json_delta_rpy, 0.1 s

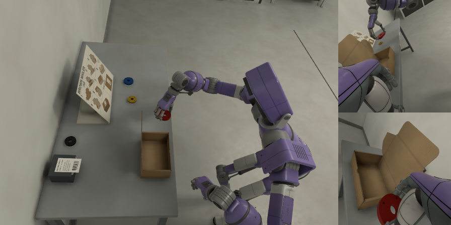R 554 -197 954, 0 -1 -100, 72 70 -1, 63, tips 16 7 125, 22 84 125, 4 85 125, -13 79 122. L 399 249 963, 0 1 -100, -38 93 1, 41, tips 15 -19 124, 21 -75 125, 4 -75 125, -12 -76 121. Base. Camera 684 690 2054, -11 -63 -77, -99 4 11

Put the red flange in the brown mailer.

{"right": {"position": {"x": -0.8, "y": 25.1, "z": -6.7}, "rotation": {"roll": 0.3, "pitch": 0.2, "yaw": 0.2}, "grip": 0.51}}
